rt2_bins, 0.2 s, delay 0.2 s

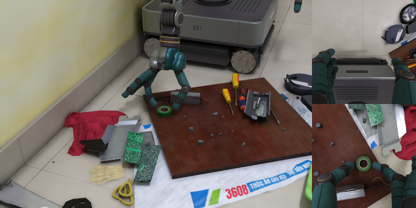R 17 -758 72, 2 -34 -94, -100 -8 0, 67, tips 0 -51 232, 37 163 208, 0 44 234, -37 163 208. L 449 -46 338, 0 0 -100, 0 -100 0, 202, tips 0 120 232, 37 -117 234, 0 -117 234, -37 -117 234. Camera 573 -2116 963, -34 78 -52, 92 38 -3

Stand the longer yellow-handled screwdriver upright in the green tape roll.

0 129 128 129 128 128 128 169 128 128 128 128 128 128 128 128 128 128 128 128 128 128 128 128 128 128 0 128 128 128 128 128 128 128 128 128 128 128 128
